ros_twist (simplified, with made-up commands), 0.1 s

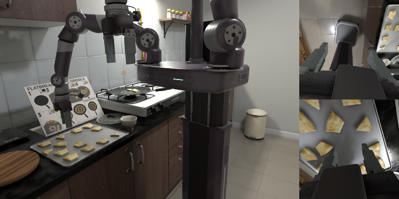R 385 -456 99, -2 -1 -100, -10 -99 1, 57. L 351 6 425, 0 0 -100, 0 -100 0, 94. Base. Camera 709 532 464, -64 -72 -26, -74 67 -4

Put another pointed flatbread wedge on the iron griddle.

right_twist: {linear: {x: 0.215, y: 0.086, z: -0.066}, angular: {x: -0.01, y: 0.01, z: 0.53}}
right_gripper: {position: 0.057}
left_twist: {linear: {x: 0.000, y: 0.000, z: 0.000}, angular: {x: 0.00, y: 0.00, z: 0.00}}
left_gripper: {position: 0.094}
cmd_vel: {linear: {x: 0.000, y: 0.000}, angular: {z: 0.00}}
